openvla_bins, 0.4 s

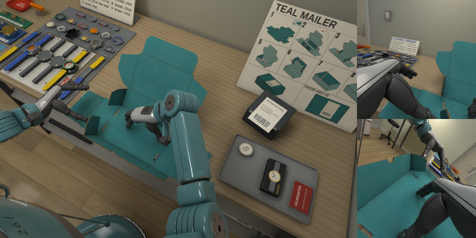R -112 42 714, -9 55 83, -90 -41 17, 96, tips 15 -9 122, 21 105 125, 4 109 125. L -301 -53 704, 74 14 65, 16 91 -38, 96, tips 15 12 123, 21 -102 125, 4 -107 125. Base. Camera 652, 4 -52 -86

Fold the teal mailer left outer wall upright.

128 128 128 128 128 128 255 128 128 128 128 128 128 128 127 128 116 197 103 110 163 133 255 128 128 128 128 128 128 128 128 128 128 128 128
